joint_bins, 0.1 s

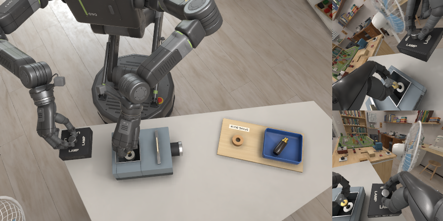R joints 109 16 -85 77 -115 59 -94, 665 62 189, 11 52 -85, 99 -13 6, 17, tips 15 29 124, 24 61 125, 6 60 125, -10 43 56, -22 42 51. L joints -45 141 52 87 -84 47 -143, 639 224 142, 0 0 -100, -99 17 0, 18, tips 15 -30 124, 24 -63 125, 6 -63 125, -10 -44 56, -22 -42 51. Torso joints 175. Camera 969 454 1067, -45 -12 -88, -17 98 -4

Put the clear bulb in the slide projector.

128 128 128 128 128 128 128 5 128 128 128 128 128 128 128 128 128 128 128 128 128 128 128 127 128 127 129 126 126 130 9 128 128 128 128 128 128 128 128 128 128 128 128 128 128 128 128
